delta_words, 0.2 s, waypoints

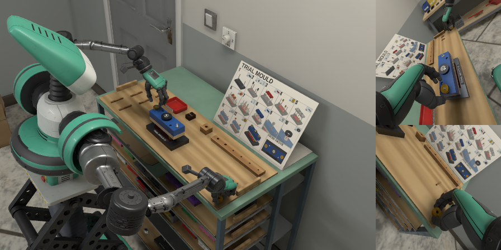R 117 1096 997, 0 100 0, 54 0 84, 20, tips 15 29 124, 24 65 125, 6 64 125, -10 40 62, -21 40 56. L -132 973 1438, 1 100 0, -82 1 57, 39, tips 15 -20 124, 23 -74 125, 6 -73 125, -10 -39 64, -21 -39 58. Base. Camera 1121, 0 61 79, 100 0 0

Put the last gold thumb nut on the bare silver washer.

R up 4 away 1 tipaway 0 close 15t501509498i499494498m500496498r500500497l500500498 L left 3 up 1 away 3 ccw 1 open 1t500500500i500500500m500500500r500499502l500500501 B500500500
